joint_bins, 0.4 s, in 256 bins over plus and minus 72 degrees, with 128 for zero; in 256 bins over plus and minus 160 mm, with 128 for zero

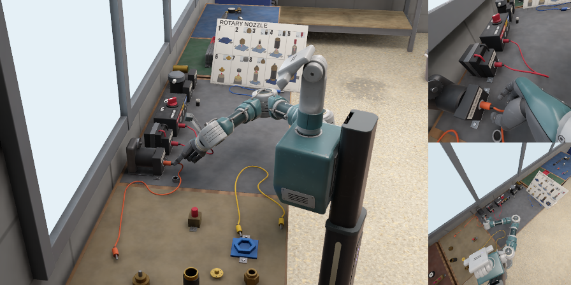R joints 76 40 -85 122 37 -98 171, 547 -65 48, 57 43 -70, 30 -90 -32, 18, tips 15 24 124, 15 70 125, 7 43 71, -10 40 65, -22 40 58. Torso joints 615. Base. Camera -313 1356 1128, 38 -77 -52, -89 -45 0

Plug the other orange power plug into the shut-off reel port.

139 136 133 141 140 139 102 43 128 128 128 128 128 128 128 128 129 128 128 129 128 128 128 126 128 128 128
